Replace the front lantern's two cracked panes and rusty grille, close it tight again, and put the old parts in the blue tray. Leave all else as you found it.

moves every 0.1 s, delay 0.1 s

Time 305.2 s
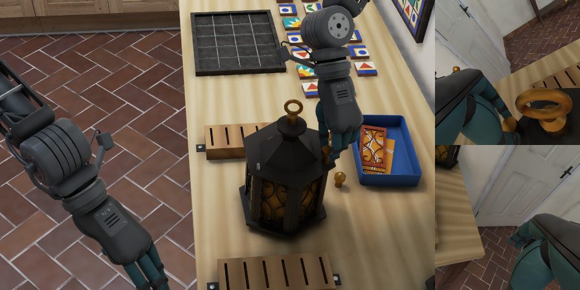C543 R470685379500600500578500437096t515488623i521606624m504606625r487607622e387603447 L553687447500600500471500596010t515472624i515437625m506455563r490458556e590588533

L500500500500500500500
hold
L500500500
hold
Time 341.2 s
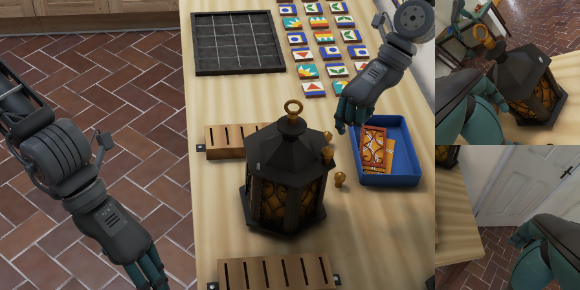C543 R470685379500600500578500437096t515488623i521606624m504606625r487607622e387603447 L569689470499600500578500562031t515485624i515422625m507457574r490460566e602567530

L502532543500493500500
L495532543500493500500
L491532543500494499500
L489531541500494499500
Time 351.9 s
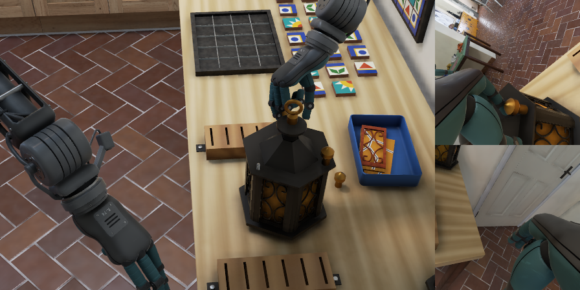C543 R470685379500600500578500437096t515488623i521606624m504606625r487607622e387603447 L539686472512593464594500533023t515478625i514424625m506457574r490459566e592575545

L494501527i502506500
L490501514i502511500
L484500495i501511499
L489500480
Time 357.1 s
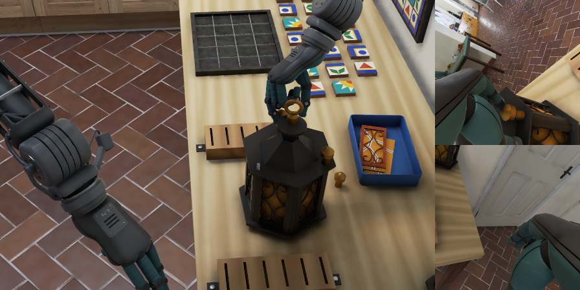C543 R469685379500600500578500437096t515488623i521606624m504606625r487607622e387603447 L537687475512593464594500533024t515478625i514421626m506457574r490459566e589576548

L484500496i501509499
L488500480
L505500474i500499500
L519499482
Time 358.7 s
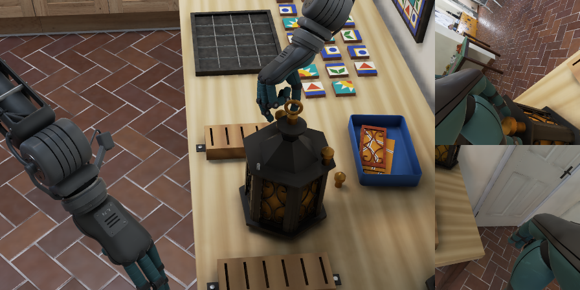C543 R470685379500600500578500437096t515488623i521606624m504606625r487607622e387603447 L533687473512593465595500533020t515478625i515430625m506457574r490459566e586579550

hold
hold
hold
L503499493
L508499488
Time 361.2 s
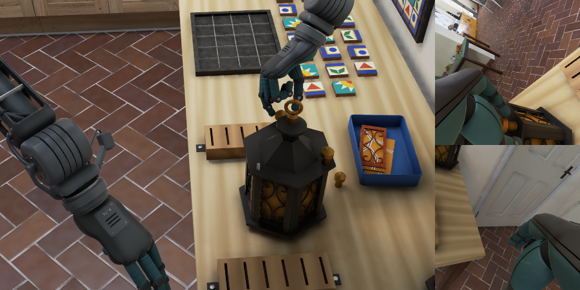C543 R470685379500600500578500437096t515488623i521606624m504606625r487607622e387603447 L532687476512593465595500533020t515478625i516430625m506457574r490459566e585579550

L519499483
L520500498
L509501510
L496500516
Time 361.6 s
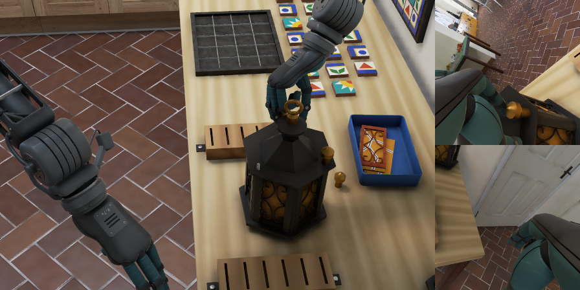C543 R470685379500600500578500437096t515488623i521606624m504606625r487607622e387603447 L539687471512593465595500533022t515478625i515427625m506457574r490459566e589577547

L492501523i501502500
L494501526i502505500
L489501513i503510500
L484500494i501510499
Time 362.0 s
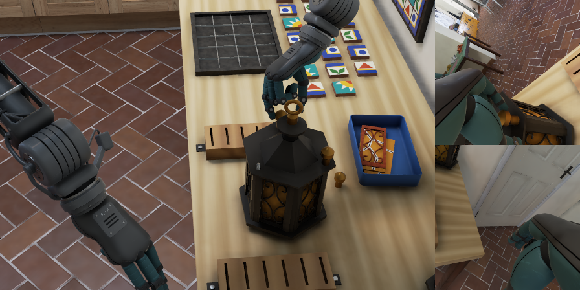C543 R469685379500600500578500437096t515488623i521606624m504606625r487607622e387603447 L536687478512593465595500533024t515478625i514421626m506457574r490459566e588575550

L490500479i500502500
L507499474i499499500
L519499483
L520500498
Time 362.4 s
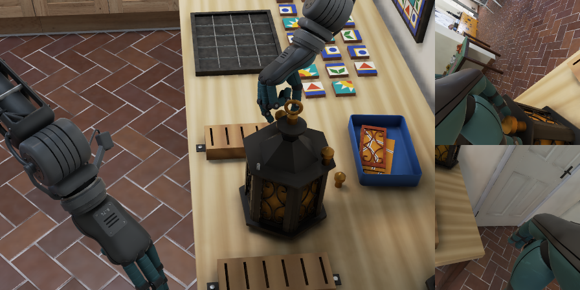C543 R470685379500600500578500437096t515488623i521606624m504606625r487607622e387603447 L534687472512593465595500533020t515478625i515429626m506457574r490459566e586580549

L509500511i500499500
L496500515
L492501523
L494501526i502506499
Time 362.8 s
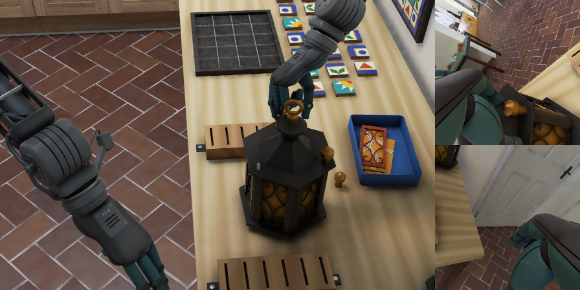C543 R470685379500600500578500437096t515488623i521606624m504606625r487607622e387603447 L537687473512593464594500533024t515478625i513421626m506457574r490459566e588576549

L489501514i502511499
L484500495i501511499
L490500479i500502500
L506499474i500499500
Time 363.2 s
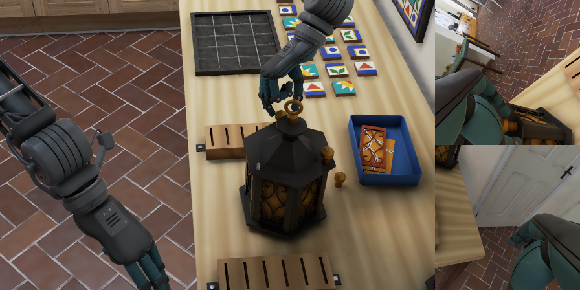C543 R470685379500600500578500437096t515488623i521606624m504606625r487607622e387603447 L533687477512593465595500533020t515478625i515430625m506457574r490459566e586577551

L519499482i500497500
L520500498
L509500511
L496500516
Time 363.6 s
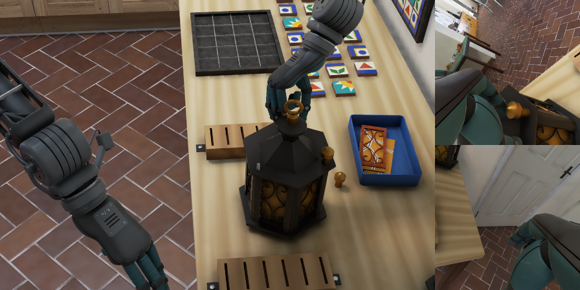C543 R470685379500600500578500437096t515488623i521606624m504606625r487607622e387603447 L538687471512593465595500533021t515478625i515427625m506457574r490459566e588578548

L492501523i500504500
L494501525i501506500
L490501514i502511500
L484500495i501511499
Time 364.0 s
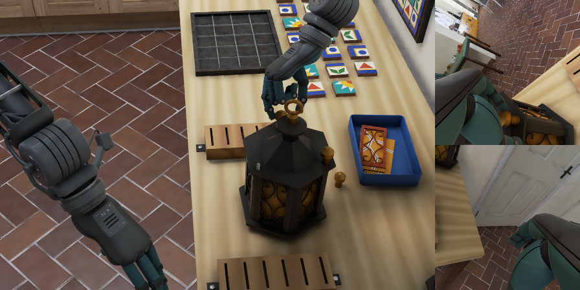C543 R469685379500600500578500437096t515488623i521606624m504606625r487607622e387603447 L536687478512593465594500533024t515478625i514421626m506457574r490459566e588575550

L490500479i500504499
L506500474i500499500
L519499482i500497500
L520500498
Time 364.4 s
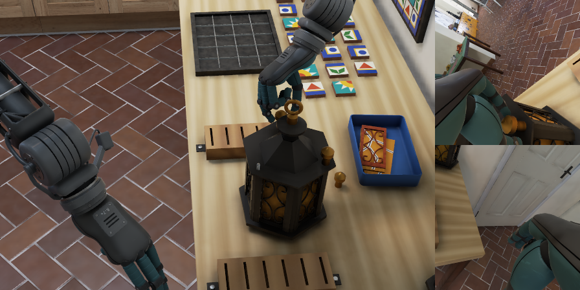C543 R470685379500600500578500437096t515488623i521606624m504606625r487607622e387603447 L534687472512593465595500533020t515478625i515430625m506457574r490459566e586580549

L509500511
L496500515
L492501523
L494501526i501506500
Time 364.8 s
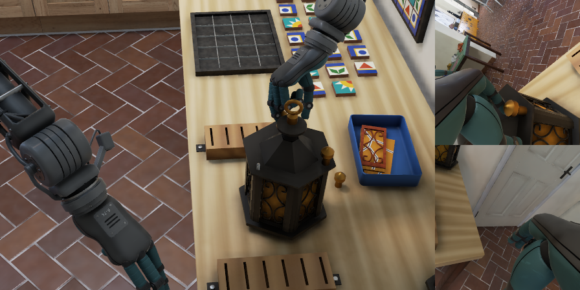C543 R470685379500600500578500437096t515488623i521606624m504606625r487607622e387603447 L538687472512593464594500533024t515478625i514422626m506457574r490459566e588577548

L490500514i502511500
L484500495i501511499
L490500479i501506499
L505500474i500500499
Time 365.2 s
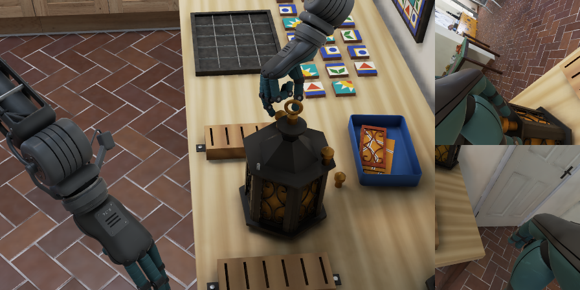C543 R470685379500600500578500437096t515488623i521606624m504606625r487607622e387603447 L532687476512593465595500533020t515478625i515430625m506457574r490459566e585579551

L518499483i500497501
L519500498i499497501
L509500510
L495500515
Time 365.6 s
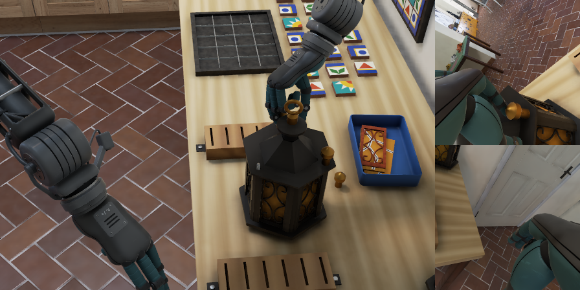C543 R470685379500600500578500437096t515488623i521606624m504606625r487607622e387603447 L539687471512593465595500533022t515478625i515426626m506457574r490459566e588578548

L491501523i501503499
L494501526
L491500514i502510499
L485500496i501509499
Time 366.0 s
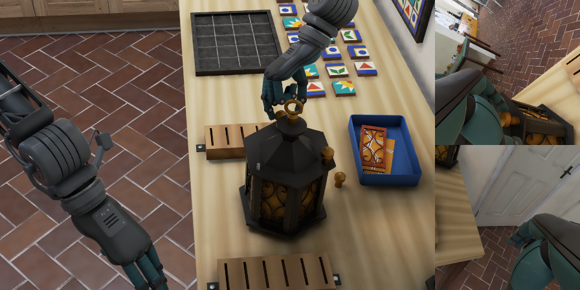C543 R469685379500600500578500437096t515488623i521606624m504606625r487607622e387603447 L536687478512593465594500533023t515478625i514423626m506457574r490459566e588575550

L487500486i500502500
L498500484i500499500
L503500489
L501500496
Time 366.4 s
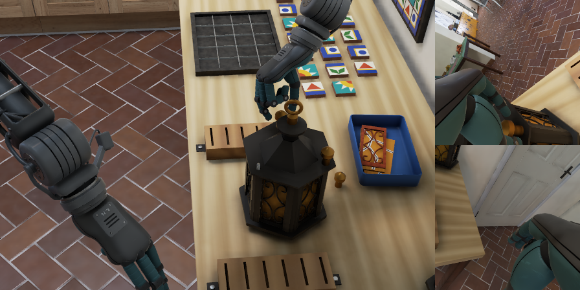C543 R470685379500600500578500437096t515488623i521606624m504606625r487607622e387603447 L533687474512593465595500532020t515478625i515429625m506457574r490459566e585580550

hold
hold
hold
L503500494
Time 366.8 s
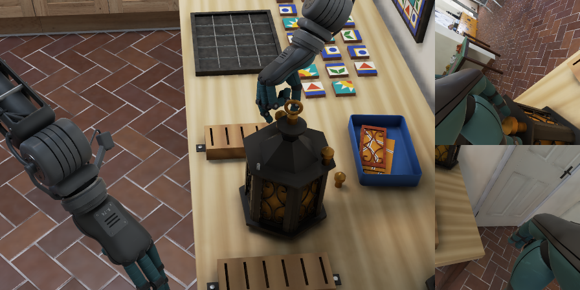C543 R470685379500600500578500437096t515488623i521606624m504606625r487607622e387603447 L533687473512593465595500532021t515478625i515428625m506457574r490459566e585580550

L508500489
L515500492
L518500501
L508500510
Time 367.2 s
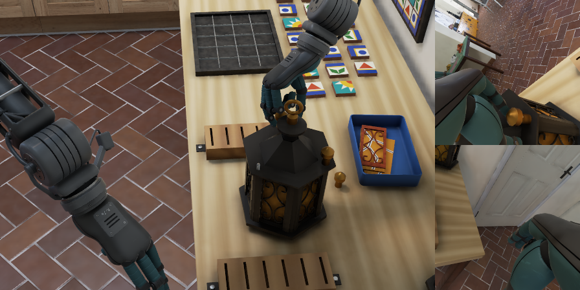C543 R470685379500600500578500437096t515488623i521606624m504606625r487607622e387603447 L536687470512593465595500532021t515478625i515428625m506457574r490459566e587580548

L495500515
L492501522
L495500525
L490500514i502510500
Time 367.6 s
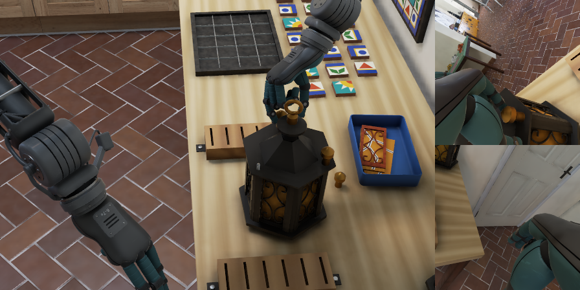C543 R469685379500600500578500437096t515488623i521606624m504606625r487607622e387603447 L536687475512593464594500533025t515478625i514420626m506457574r490459566e588577549

L485500495i501509500
L491500480i500502500
L507500474i500499500
L518500482
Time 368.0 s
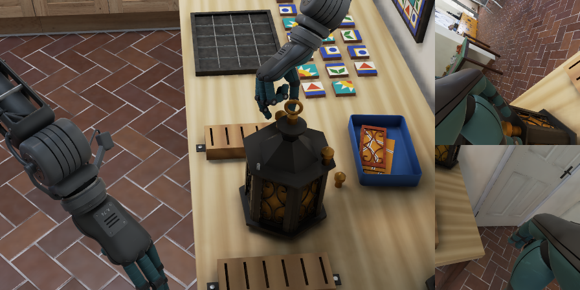C543 R469685379500600500578500437096t515488623i521606624m504606625r487607622e387603447 L532687475512593465595500533020t515478625i516430626m506457574r490459566e585579551

L518500497
L508500510
L496500516
L492501522
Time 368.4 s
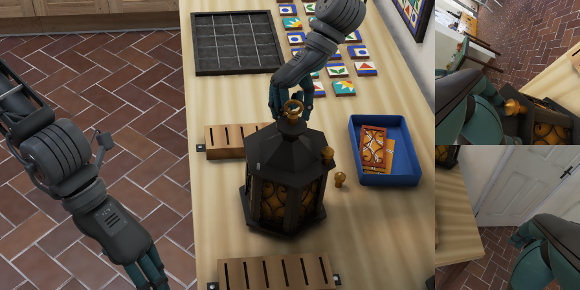C543 R470685379500600500578500437096t515488623i521606624m504606625r487607622e387603447 L539687471512593465595500533022t515478625i515426626m506457574r490459566e588578548

L494500525i501505499
L490500514i501509499
L485500495i501508499
L491500479i500502500
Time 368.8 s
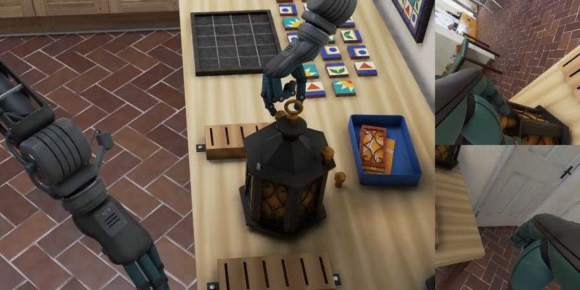C543 R470685379500600500578500437096t515488623i521606624m504606625r487607622e387603447 L535687479512593465595500533021t515478625i515427625m506457574r490459566e587576551

L506500474i500499500
L518500483
L519500498
L509500510
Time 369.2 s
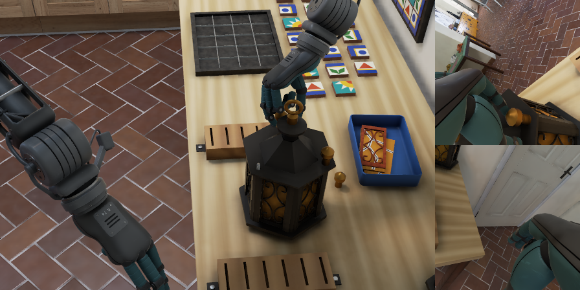C543 R470685379500600500578500437096t515488623i521606624m504606625r487607622e387603447 L537687470512593465595500532021t515478625i515428625m506457574r490459566e588579548

L495500515
L491501522
L494500525i501505500
L491500513i501509500
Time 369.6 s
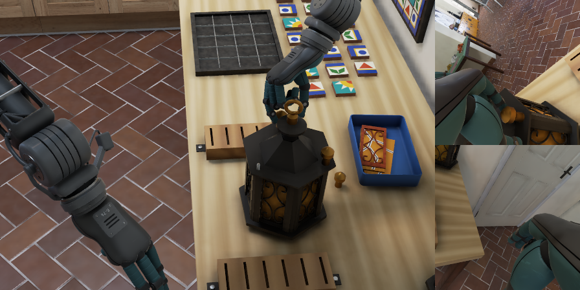C543 R469685379500600500578500437096t515488623i521606624m504606625r487607622e387603447 L536687475512593464594500533025t515478625i514421626m506457574r490459566e588577549

L485500495i501508500
L491500480i500502500
L507500474i500499500
L518500482
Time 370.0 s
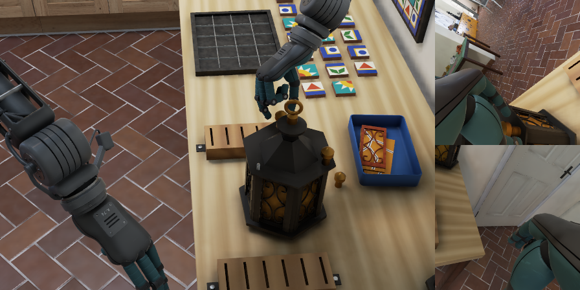C543 R469685379500600500578500437096t515488623i521606624m504606625r487607622e387603447 L533687473512593465595500533020t515478625i515429626m506457574r490459566e585580549

L518500498
L508500510
L495500515
L492501522
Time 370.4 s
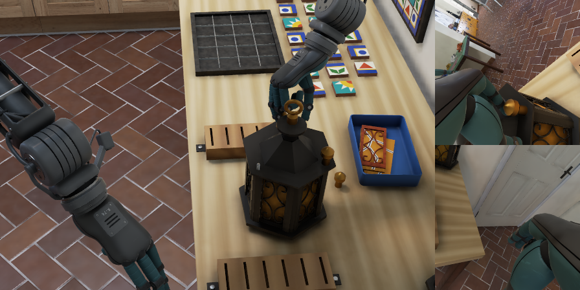C543 R470685379500600500578500437096t515488623i521606624m504606625r487607622e387603447 L539687472512593465594500533022t515478625i515425626m506457574r490459566e588578548

L495500525i501505499
L491500513i502509499
L484500496i501509499
L487500486i500502500
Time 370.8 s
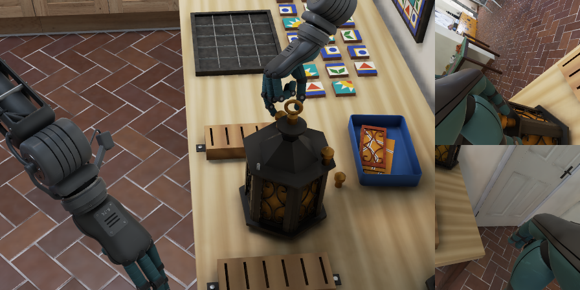C543 R470685379500600500578500437096t515488623i521606624m504606625r487607622e387603447 L535687479512593465595500533021t515478625i515427625m506457574r490459566e587576551

L499500485i500499500
L504500490
L501500496
hold
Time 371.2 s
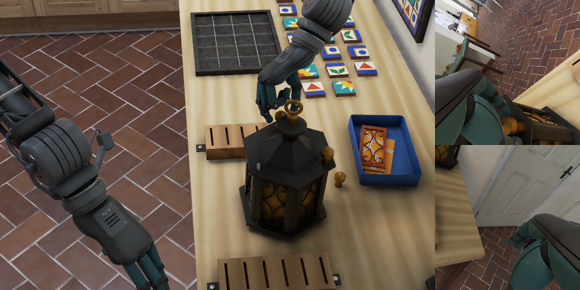C543 R470685379500600500578500437096t515488623i521606624m504606625r487607622e387603447 L533687473512593465595500532021t515478625i516428625m506457574r490459566e585580550

hold
L500500500i499500500
hold
Lt500494500i500504500
L500500500504500501500
L501500499508500503500t500494500i500505500
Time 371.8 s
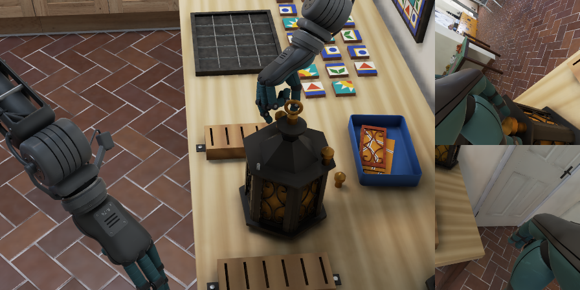C543 R470685379500600500578500437096t515488623i521606624m504606625r487607622e387603447 L533687473512593465595500532019t515477625i515429625m506457574r490459566e585580550

L501499497511500504500t500495500i500504500
L501499497514500504500t500495500i500504500
L500499497515500505500t500500499i500505500
L500500497515500505500t500498499i500501500
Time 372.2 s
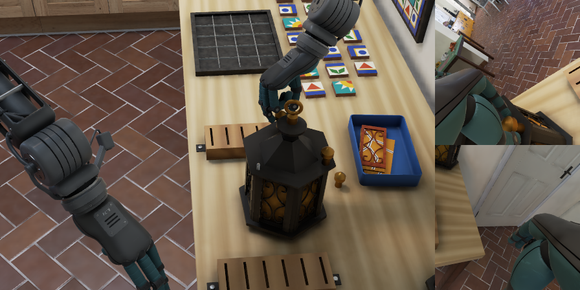C543 R470685379500600500578500437096t515488623i521606624m504606625r487607622e387603447 L533687473507598483595499532011t515471625i515434626m506457574r490459566e586583546

L500500497512500505500t501488497i501509498m500500499r500500499
L501499498509500504500t502478494i503517494m500500497r500500497
L500499499505500502500t503473490i504523491
Lt502474491m500500497r500500497
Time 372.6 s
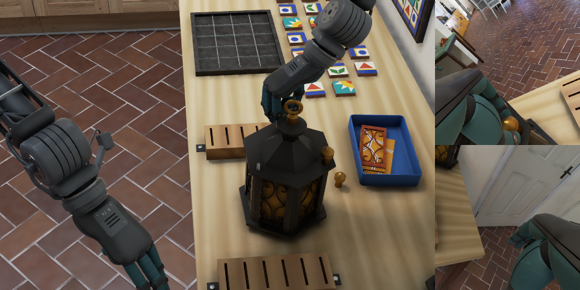C543 R470685379500600500578500437096t515488623i521606624m504606625r487607622e387603447 L533687473500600499595500532009t516470624i516436625m506456573r490459564e586586543

Lt502474490i503523491m500500497r500500497
L499500500500502500500m500500497
L499500500500514500500t502476491i502521492m500500497r500500497
L499500500500528500500t502474491i503523491m500500497
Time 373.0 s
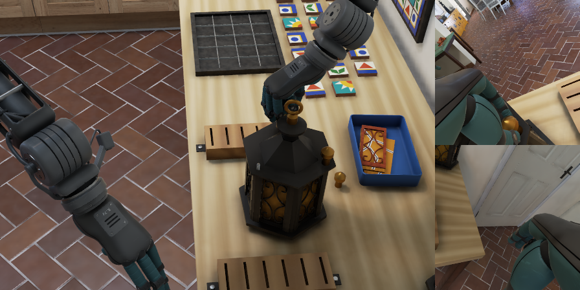C543 R470685379500600500578500437096t515488623i521606624m504606625r487607622e387603447 L533687473500600500596500529008t515469624i516436625m506456569r490459560e587587541

L499500499500534500500m500500497r500499497
L499500500501533499500m500500497
L499499500501521499500t502474490m500500497r500499498
L499499500500508500500
